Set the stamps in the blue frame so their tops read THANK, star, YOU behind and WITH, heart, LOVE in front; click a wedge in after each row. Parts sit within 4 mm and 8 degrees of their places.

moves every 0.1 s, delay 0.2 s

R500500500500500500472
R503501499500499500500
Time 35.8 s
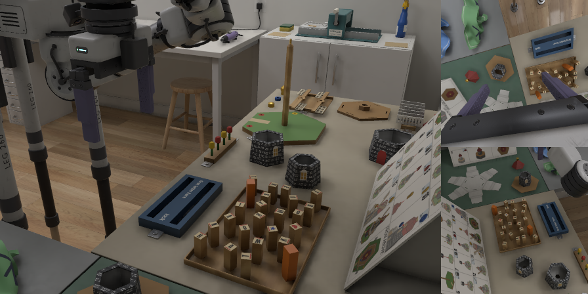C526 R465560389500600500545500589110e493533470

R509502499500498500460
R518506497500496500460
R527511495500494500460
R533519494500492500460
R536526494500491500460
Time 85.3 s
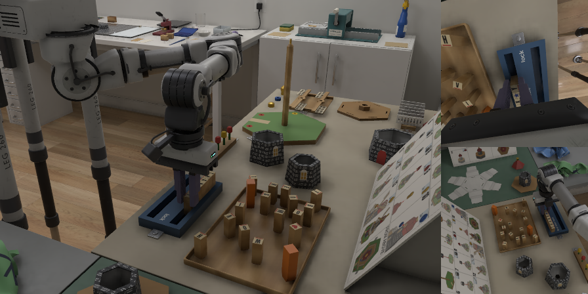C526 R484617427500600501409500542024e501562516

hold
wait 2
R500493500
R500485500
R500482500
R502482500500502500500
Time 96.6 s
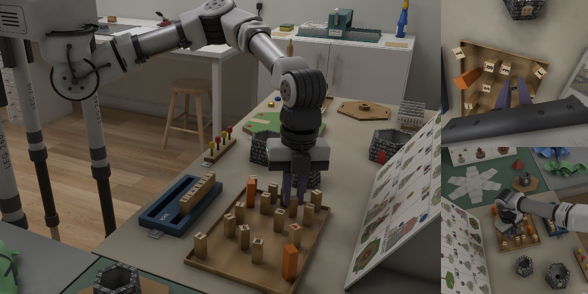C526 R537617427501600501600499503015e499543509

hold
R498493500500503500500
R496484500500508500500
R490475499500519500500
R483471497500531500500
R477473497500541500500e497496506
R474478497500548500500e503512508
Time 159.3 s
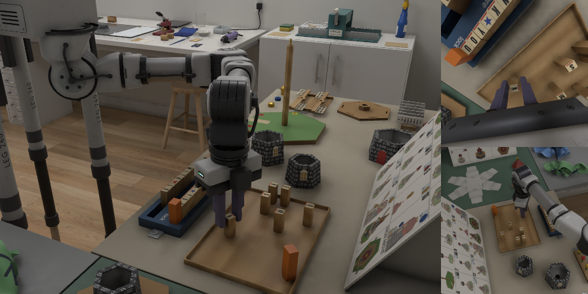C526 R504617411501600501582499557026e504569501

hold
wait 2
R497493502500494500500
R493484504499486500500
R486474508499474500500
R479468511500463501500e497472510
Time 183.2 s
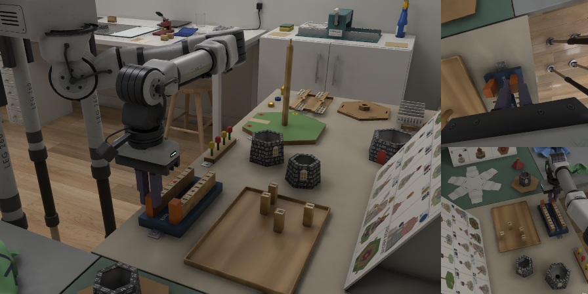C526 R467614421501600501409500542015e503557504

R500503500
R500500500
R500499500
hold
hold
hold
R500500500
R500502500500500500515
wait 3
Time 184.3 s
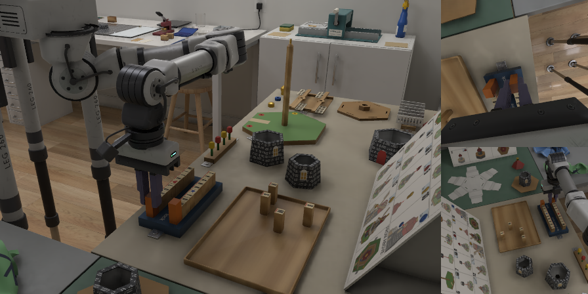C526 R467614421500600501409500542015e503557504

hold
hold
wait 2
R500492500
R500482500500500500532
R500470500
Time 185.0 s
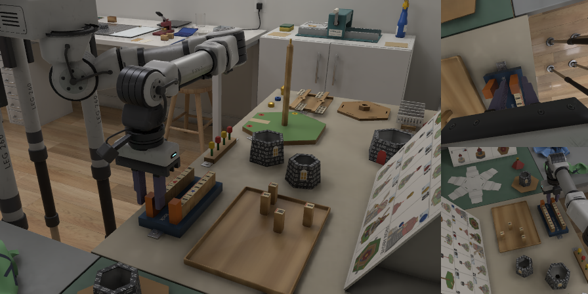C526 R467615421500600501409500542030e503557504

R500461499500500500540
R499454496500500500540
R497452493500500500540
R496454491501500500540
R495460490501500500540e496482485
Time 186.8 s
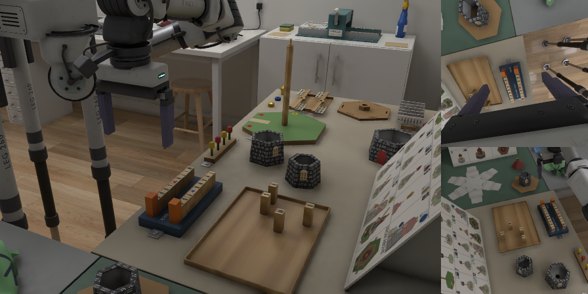C526 R465577415500600500409500542110e499539497

done
